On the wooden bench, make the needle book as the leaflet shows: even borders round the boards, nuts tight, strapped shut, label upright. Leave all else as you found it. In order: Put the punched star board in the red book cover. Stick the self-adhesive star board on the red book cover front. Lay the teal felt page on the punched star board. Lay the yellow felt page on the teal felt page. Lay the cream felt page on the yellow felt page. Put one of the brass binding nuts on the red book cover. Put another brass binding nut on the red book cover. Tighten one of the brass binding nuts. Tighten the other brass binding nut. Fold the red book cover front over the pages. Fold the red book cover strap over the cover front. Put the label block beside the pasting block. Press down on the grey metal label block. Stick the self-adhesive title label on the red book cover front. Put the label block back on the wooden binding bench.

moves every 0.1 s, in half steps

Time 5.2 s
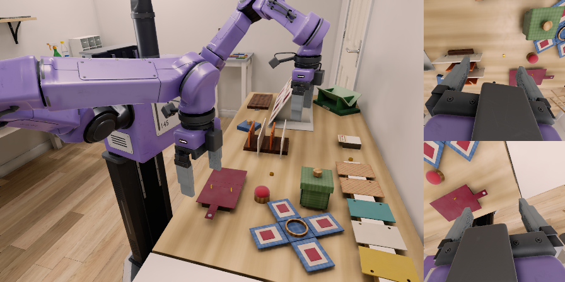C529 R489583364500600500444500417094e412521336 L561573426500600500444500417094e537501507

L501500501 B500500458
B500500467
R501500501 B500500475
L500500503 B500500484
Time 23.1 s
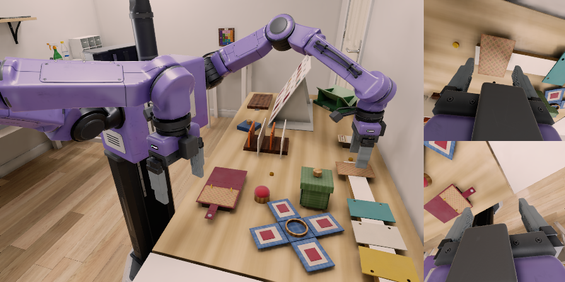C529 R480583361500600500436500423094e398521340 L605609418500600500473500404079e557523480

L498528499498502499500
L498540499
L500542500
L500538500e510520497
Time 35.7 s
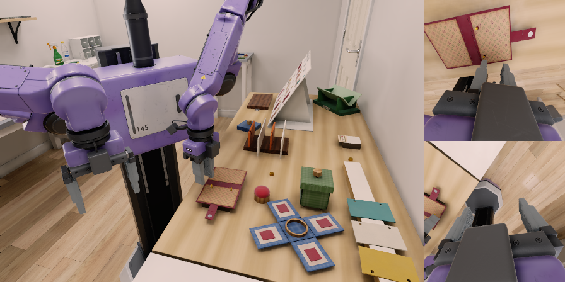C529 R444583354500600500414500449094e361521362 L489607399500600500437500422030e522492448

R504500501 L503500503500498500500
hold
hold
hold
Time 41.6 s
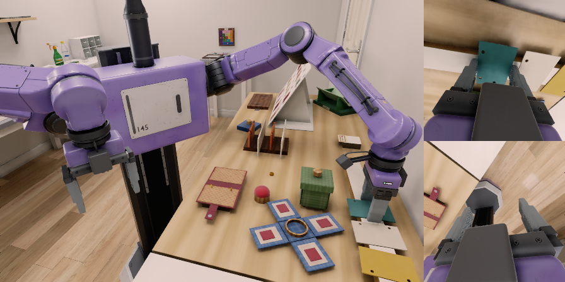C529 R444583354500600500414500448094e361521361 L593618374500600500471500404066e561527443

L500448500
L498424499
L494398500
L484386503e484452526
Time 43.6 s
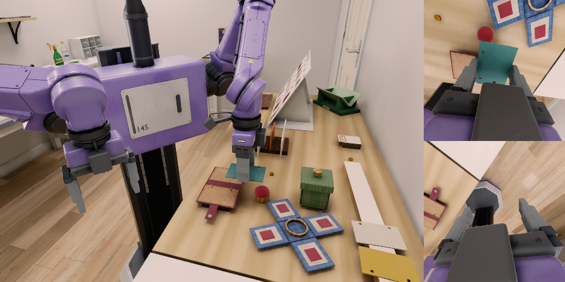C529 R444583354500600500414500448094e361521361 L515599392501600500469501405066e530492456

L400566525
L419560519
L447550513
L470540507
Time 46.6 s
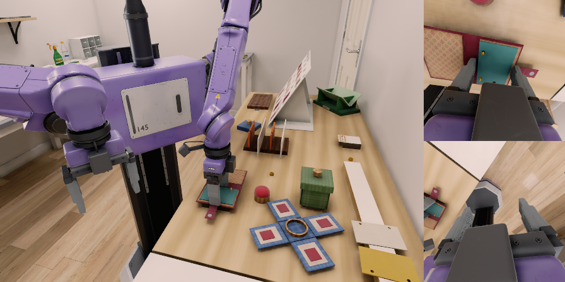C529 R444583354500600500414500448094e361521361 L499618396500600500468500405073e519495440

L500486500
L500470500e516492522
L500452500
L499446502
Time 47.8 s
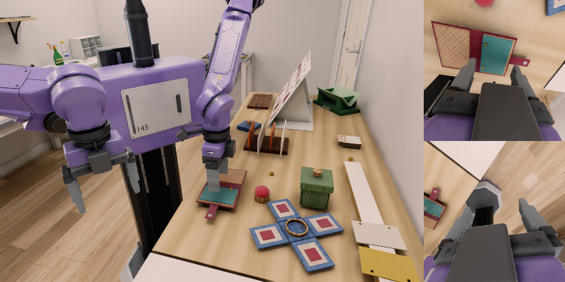C529 R444583354500600500414500448094e361521361 L499607396500600500468500405073e522491449

B504500500
B517500500
B532500500
B542500500
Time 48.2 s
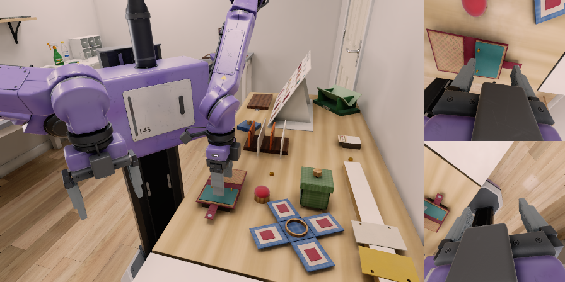C529 R449583347500600499414500448094e364521356 L504607389501600499468500405073e526491443

B543500500
B535500500
B519500500
hold
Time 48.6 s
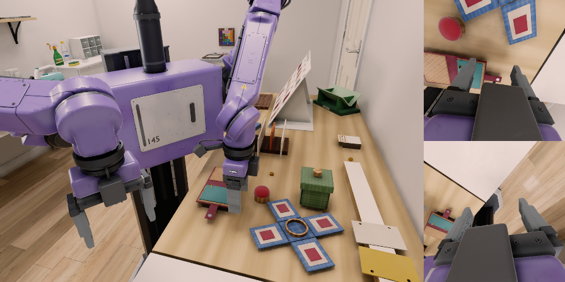C529 R456584334500600500414500448094e372521343 L511607377500600501468501405073e533491431

hold
hold
hold
hold
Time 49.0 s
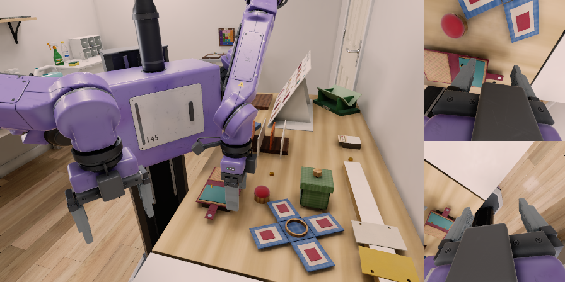C529 R455583336500600500414500448094e372521343 L510607378500600500468500405073e533491431

hold
hold
hold
hold
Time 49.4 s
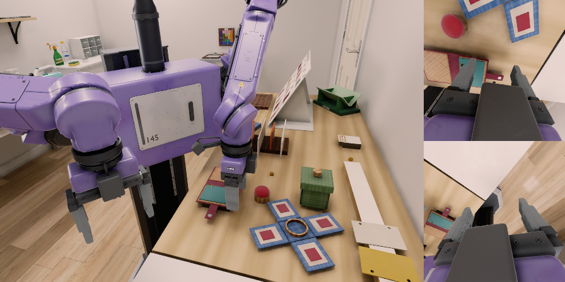C529 R455583336500600500414500448094e372521343 L510607378500600500468500405073e533491431

hold
L518500491
L536498481
L561498464500502500500
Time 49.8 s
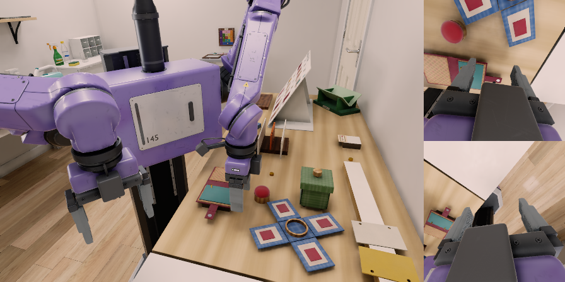C529 R455583336500600500414500448094e372521343 L514607376500600500468500405073e534492431

L580498452
L599498441500502500500e556528486
L611498437500502500500e562534486
L618498433e563540484
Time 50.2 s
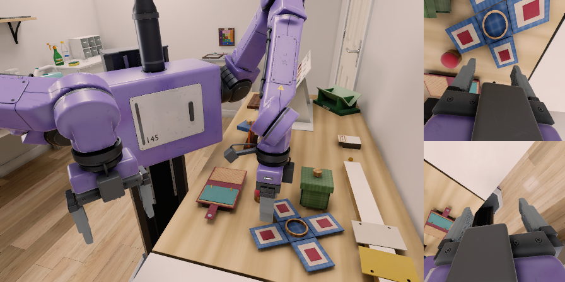C529 R455583336500600500414500448094e372521343 L530606366500600500467500406073e543496429

L623496433500504500500
L622496430
L622496430
L622496430499502497500e544552471
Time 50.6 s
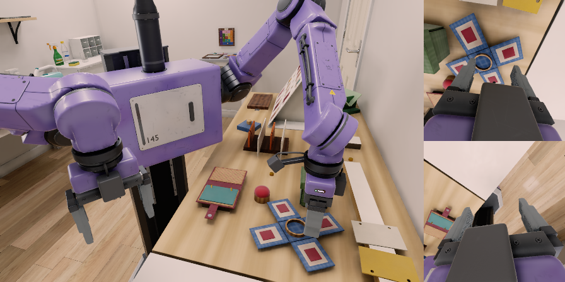C529 R455583336500600500414500448094e372521343 L551606354499600501465500406073e553504425

L622496430499504497500
L622498430
L618500433498504499500
L604504439
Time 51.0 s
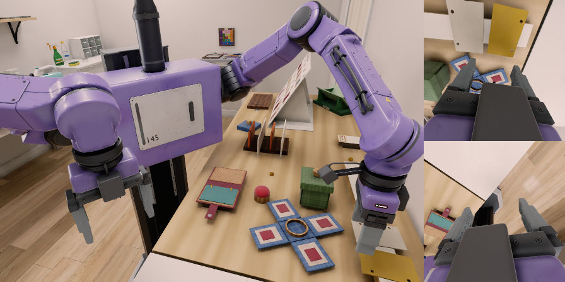C529 R455583336500600500414500448094e372521343 L570605344500600501464500407073e559515419

L585508449
L557516465
L533520480
L512516489
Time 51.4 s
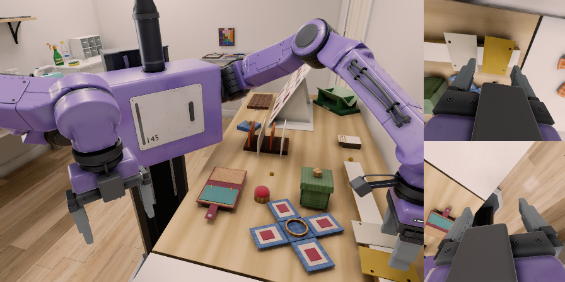C529 R455583336500600500414500448094e372521343 L582608337500600500463500407073e561523413

hold
hold
hold
hold
L497520497
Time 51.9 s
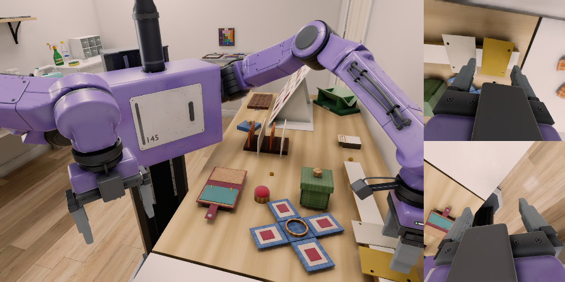C529 R455583336500600500414500448094e372521343 L582609336500600500463500407073e561524412

L494540494
L492550493500498500500e503528484
L494546494
L497532497
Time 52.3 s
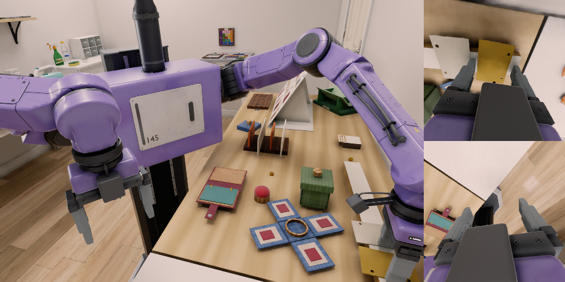C529 R455583336500600500414500448094e372521343 L581616335500600500464500407073e561528410

L498522499
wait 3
L500502500
L500504500
hold
hold
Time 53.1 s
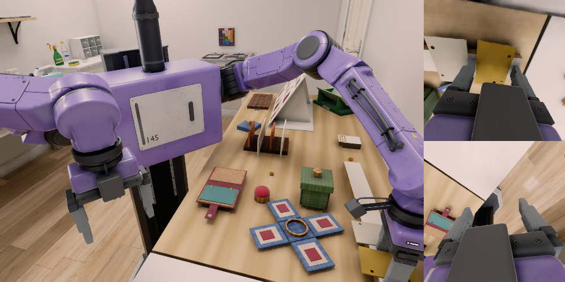C529 R455583336500600500414500448094e372521343 L581619335500600500464500407073e561529409

hold
L501504503500500500490
L502504505
hold
hold
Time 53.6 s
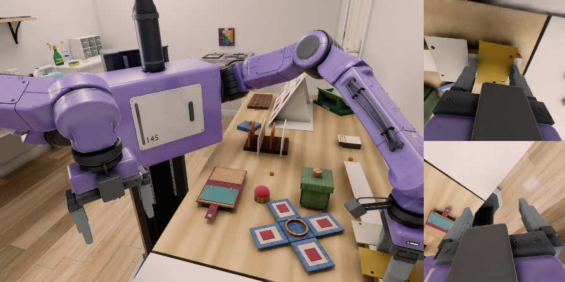C529 R455583336500600500414500448094e372521343 L581619335500600500464500407066e561529410

L501504503500500500496
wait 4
L501492503
L501478503
L501456503
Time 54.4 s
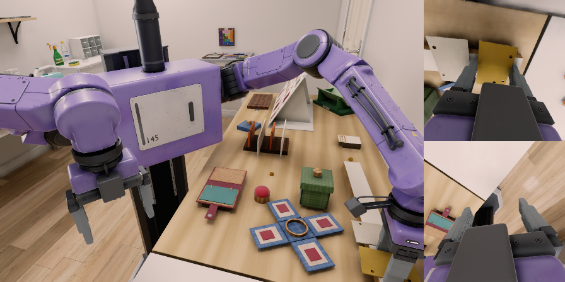C529 R455583336500600500414500448094e372521343 L581618336500600500464500407066e561528410

L499440502
L499442502
L500456500
L500476500
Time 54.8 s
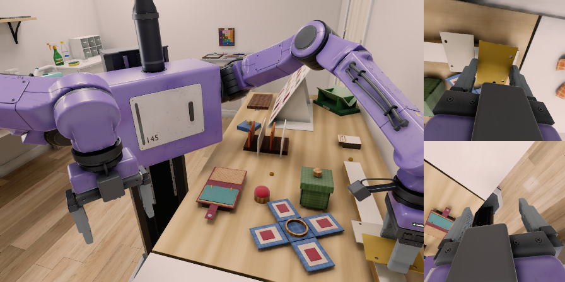C529 R455583336500600500414500448094e372521343 L581609336500600500464500407066e560524412

hold
L500496500
hold
hold
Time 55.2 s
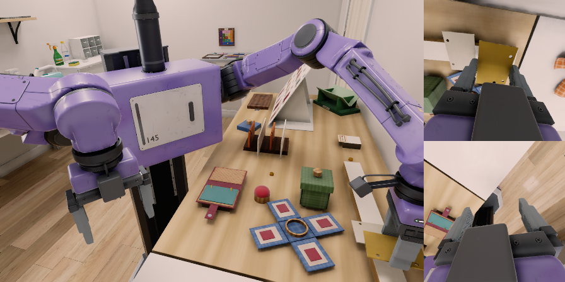C529 R455583336500600500414500448094e372521343 L581607336500600500464500407066e560523412

hold
B495500500
B483500500
B468500500
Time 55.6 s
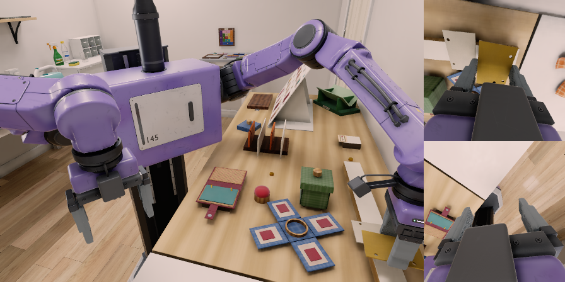C529 R454584337500600500414500448094e370521346 L580608337500600500464500407066e559523415

L495494507 B458500500
B458500500
B468500500
B484500500
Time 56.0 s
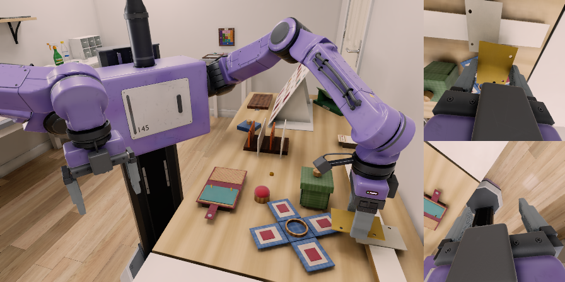C529 R445583352500600499414500448094e362521360 L571606352501600499464499407066e550523429

hold
hold
hold
L497496503500500500500
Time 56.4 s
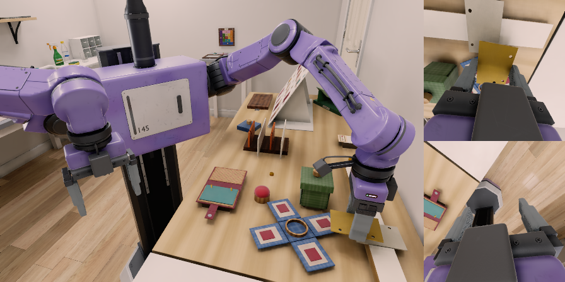C529 R445583352500600500414500448094e361521361 L571608353500600500464500407066e550524429

hold
hold
L503502499
hold
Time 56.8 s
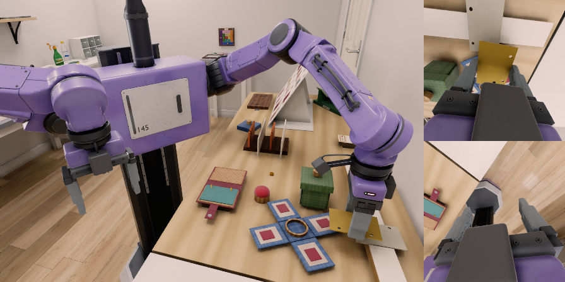C529 R445583353500600500414500448094e361521361 L570607353500600500464500407066e550524429

hold
hold
hold
hold
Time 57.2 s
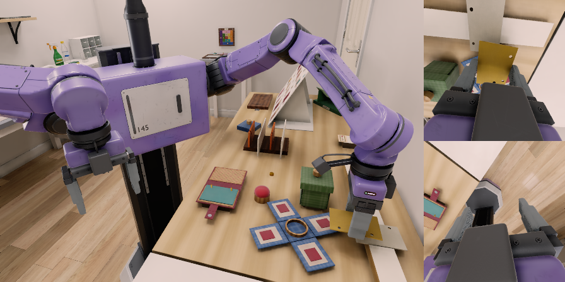C529 R445583353500600500414500448094e361521361 L571607353500600500464500407066e550524429

L493500502500508500500
L484500503500516500500
L469500504500530500500
L458500505500540500500
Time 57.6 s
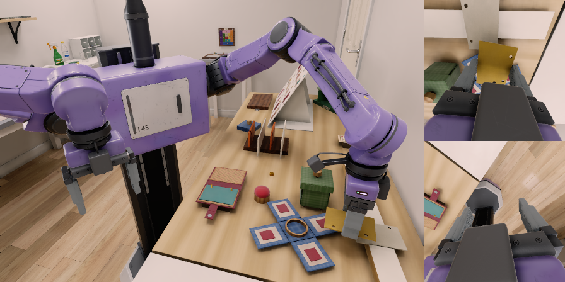C529 R445583353500600500414500448094e361521361 L567607354500600500454500411066e550523430

L443500506500556500500
L433500509500566500500
L426500510500572500500e504488514
L424500512499574502500
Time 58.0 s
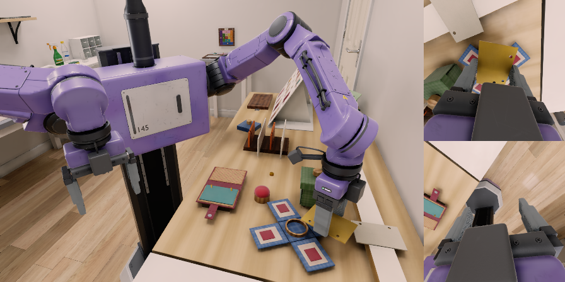C529 R445583353500600500414500448094e361521361 L556607355500600500424500436066e549520432

L422500511501576503500
L422502511502576501500
L425502510500576500500
L425502510500574500500e503500503
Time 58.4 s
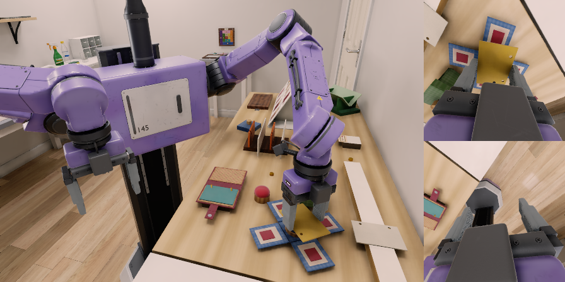C529 R445583353500600500414500448094e361521361 L544608357500600500404500470066e549519433

L425500510500574500500e505502504
L426500512500574500500
L428502517499574502500
L432502525501576503500
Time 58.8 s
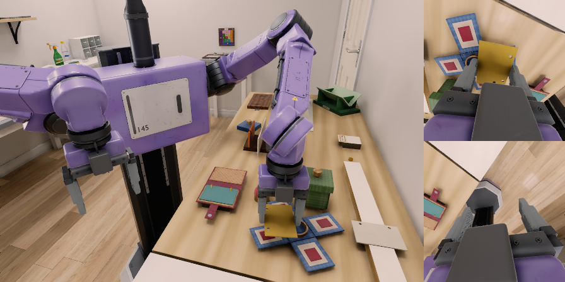C529 R445583353500600500414500448094e361521361 L532608359500600500401500514066e550519433

L436502533502576501500
L441500541500576500500e516504514
L449500550500574500500e522504522
L452502558500574500500e525506526
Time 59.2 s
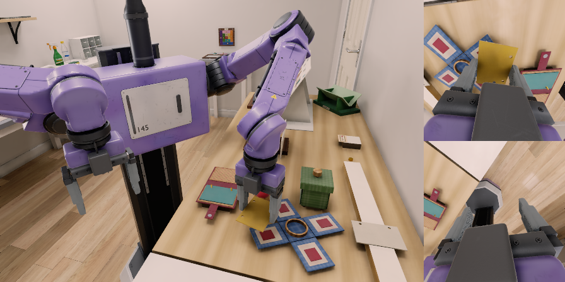C529 R445583353500600500414500448094e361521361 L520608366500600500421500561066e552519436

L454502560500574500500e523506525
L453500562500576500500e521506524
L453500562502576501500e520506522
L453502562502574501500e519508519
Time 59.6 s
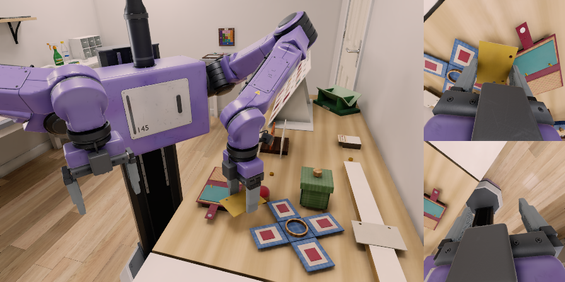C529 R445583353500600500414500448094e361521361 L513608376500600500451500587066e556520440

L454502560502574501500e518510515
L456502561500574500500e516512514
L456502561500576500500e515512512
L456504561500574500500e512512508
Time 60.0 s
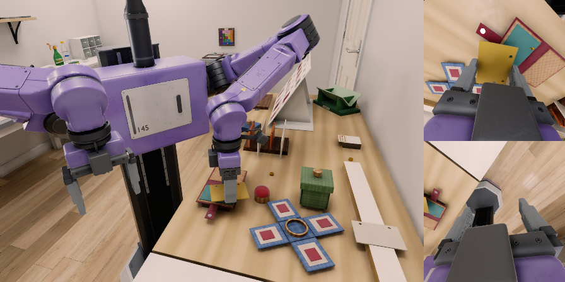C529 R445583353500600500414500448094e361521361 L504608387500600500499500600066e559522443

L459508556502566501500e509512503
L465512545502554501500e507514498
L477518530500536500500
L486522516500522500500
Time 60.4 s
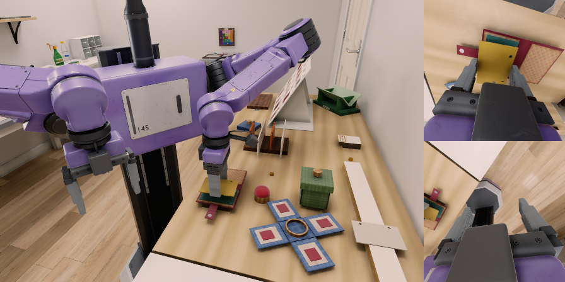C529 R445583353500600500414500448094e361521361 L499610394500600500527500596066e560524443

L493518508
hold
hold
hold
L503510503
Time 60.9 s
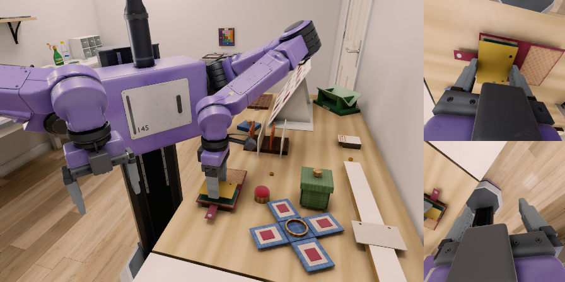C529 R445583353500600500414500448094e361521361 L498612395500600500532500595066e560525442

L504520506
L504526506500502500500
L501524503
L499518502
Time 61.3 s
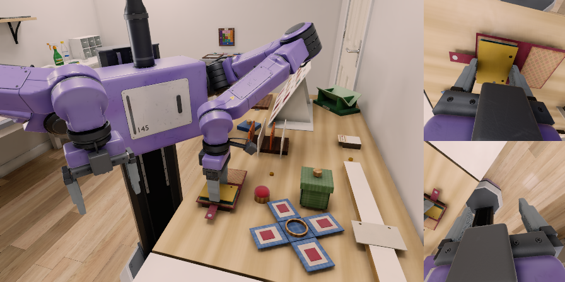C529 R445583353500600500414500448094e361521361 L499616396500600500532500595066e561527441

L500512500
L500508500
hold
hold
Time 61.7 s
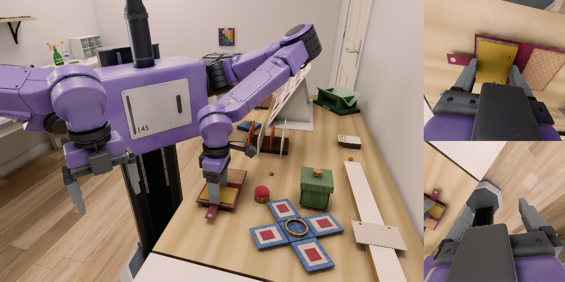C529 R445583353500600500414500448094e361521361 L499618396500600500532500595066e561527440

hold
L500498500500500500510
L500498500500500500507
hold
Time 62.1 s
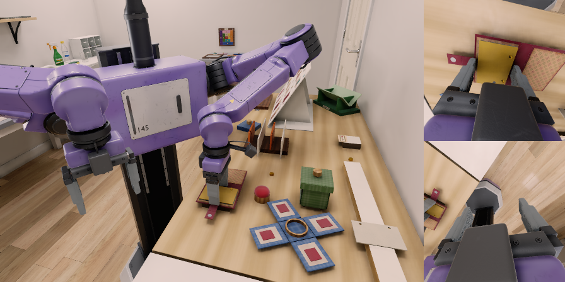C529 R445583353500600500414500448094e361521361 L499618396500600500532500595073e561527440

hold
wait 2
L502482501500498500500
L505462498500494500500
L522452491500476500500e508480530
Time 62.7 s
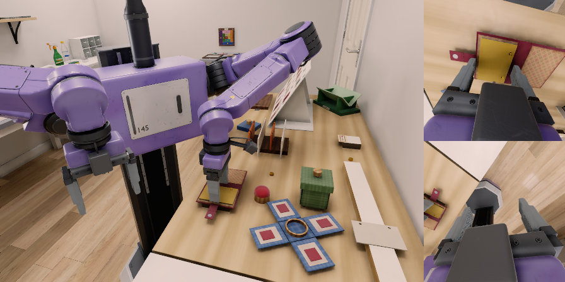C529 R445583353500600500414500448094e361521361 L500614395500600500530500595073e561526441

L540454482500458500500
L558468474500440500500
L570480469500430500500
L575490467500424500500e507490528
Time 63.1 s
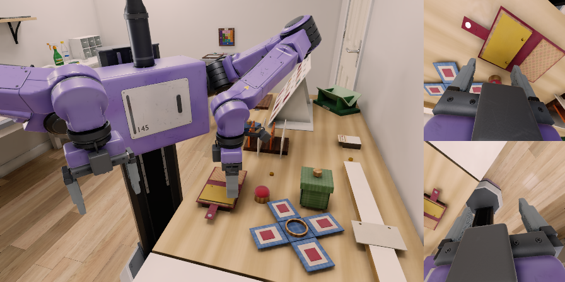C529 R445583353500600500414500448094e361521361 L509609391500600500496500600073e562523448

L575494467500422500500e507492523
L575496467500420500500e504494518
L576496465498422499500e501492515
L576496465499422497500e499492510
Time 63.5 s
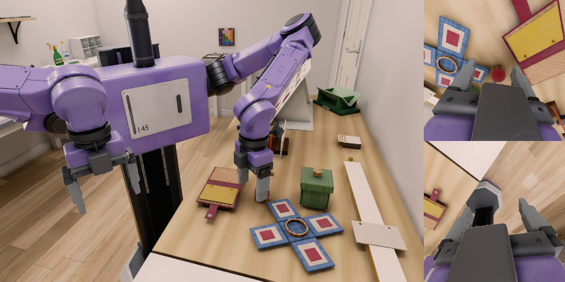C529 R445583353500600500414500448094e361521361 L521608386500600500456500590073e563521451

L576496465501422498500
L575496467500422500500
L575496467500422500500
L575496467500422500500
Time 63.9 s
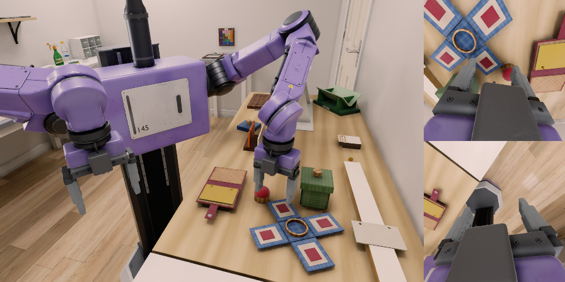C529 R445583353500600500414500448094e361521361 L535607379500600500417500555073e562520452

L576496465501422498500e493494491
L576496465501422498500e494498487
L576498465498422499500
L575496467498422499500
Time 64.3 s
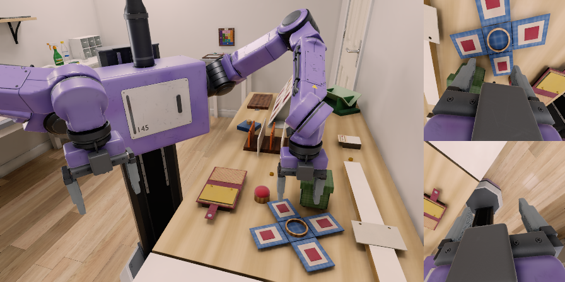C529 R445583353500600500414500448094e361521361 L548607373500600500401500511073e561519450

L575496467498422499500
L576494465500422500500
L576496465500422500500e489506471
L576496465501422498500e490512469
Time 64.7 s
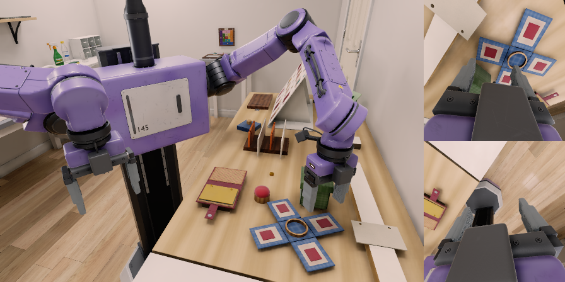C529 R445583353500600500414500448094e361521361 L561606367500600500406500465073e559519446

L575498467501422498500
L575496467501422498500
L575496467498422499500
L576496465498422499500
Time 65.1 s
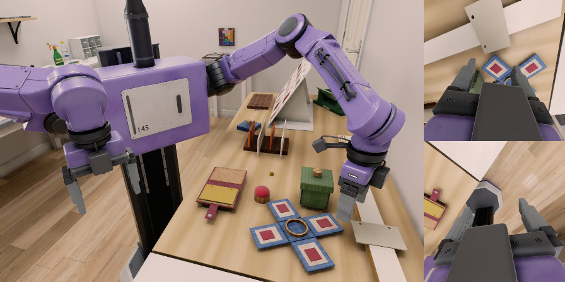C529 R445583353500600500414500448094e361521361 L574606362500600501432500426073e557522439

L573500466498424499500
L566504470498432499500
L553508474501444498500
L538516483501460498500
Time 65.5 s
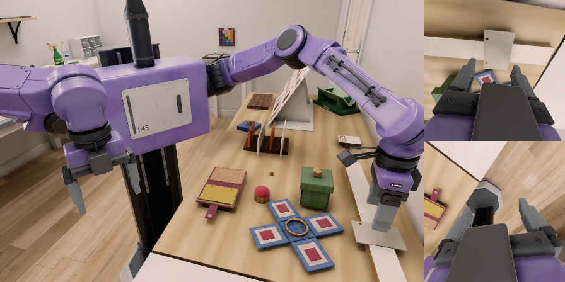C529 R445583353500600500414500448094e361521361 L585606357500600501466501406073e554528432

L520520490501478498500
L510518497498490499500
hold
hold
